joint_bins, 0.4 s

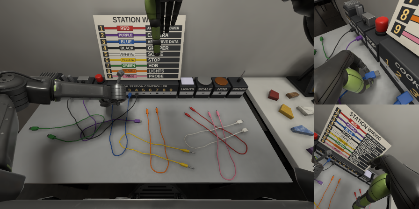R joints 118 16 -72 98 -97 106 -100, 427 1 1265, 0 0 -100, 100 0 0, 96, tips 15 -12 123, 21 106 124, 4 106 125, -13 107 122, -28 104 102. L joints 88 34 -117 98 -134 86 -14, 552 243 878, 42 -8 -90, -15 -99 2, 4, tips 16 -33 124, 15 -61 125, 7 -44 63, -10 -41 57, -21 -41 52. Torso joints 446. Base. Head 0 51. Camera 100 0 1408, 62 0 -78, 0 -100 0

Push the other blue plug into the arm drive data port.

127 129 128 129 127 127 128 255 128 128 128 128 128 128 128 128 128 128 128 128 128 128 128 148 172 122 141 130 117 103 0 128 126 127 128 130 127 128 128 128 128 126 127 127 127 127 130 128 128 128 128 128
